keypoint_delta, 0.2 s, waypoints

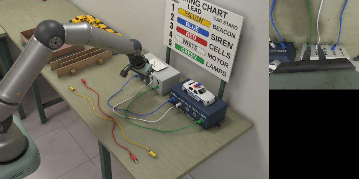R 48 826 1116, 26 92 28, -74 0 67, 24. Camera 919, 0 62 78, 100 0 0

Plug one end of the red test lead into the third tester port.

R469497506490501514482501503
